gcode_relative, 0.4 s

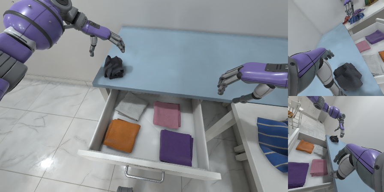R 420 -210 972, 9 15 -98, 50 85 18, 30, tips 15 24 124, 21 69 125, 4 70 125, -12 70 121. L 624 247 928, 2 -8 -100, -27 96 -9, 96, tips 15 24 116, 21 -117 117, 4 -118 118, -13 -119 114. Base. Head 9 54. Camera 169 11 1266, 58 9 -81, 15 -99 0

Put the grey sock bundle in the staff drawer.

T1 G91 G1 X0.0 Y0.0 Z0.0 A0.0 B0.0 C0.0 S30.1
T2 G91 G1 X-2.3 Y-3.8 Z-15.0
